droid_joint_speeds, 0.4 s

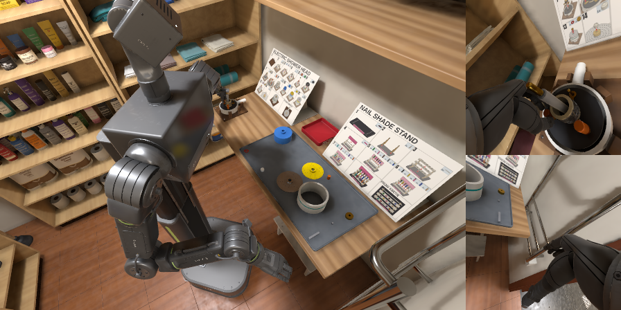R joints -17 18 -9 131 3 -75 19, 380 -199 138, 0 0 -100, 100 0 0, 81, tips 13 -10 103, 18 89 104, 3 90 105, -11 90 102, -24 88 86. L joints -42 16 77 77 33 -47 19, -77 703 78, 0 0 -100, 6 -100 0, 20, tips 13 -23 104, 20 -55 105, 5 -56 105, -8 -33 52, -18 -33 48. Torso joints 930. Base. Camera 399 -407 925, -26 60 -75, 96 27 -11

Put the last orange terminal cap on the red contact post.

[0.00, 0.00, 0.00, 0.00, 0.00, 0.00, 0.00, 0.00, 0.000, 0.000, 0.000, 0.000, 0.000, 0.000, 0.000, 0.000, 0.000, 0.000, 0.000, 0.000, 0.000, 0.000, 0.000, -0.20, -0.02, 0.14, 0.43, 0.09, -0.37, 0.10, 0.75, 0.000, 0.000, 0.000, 0.000, 0.000, 0.000, 0.000, 0.003, -0.001, 0.000, 0.000, 0.007, 0.000, 0.001, 0.002, 0.000, 0.000, 0.000, 0.000]
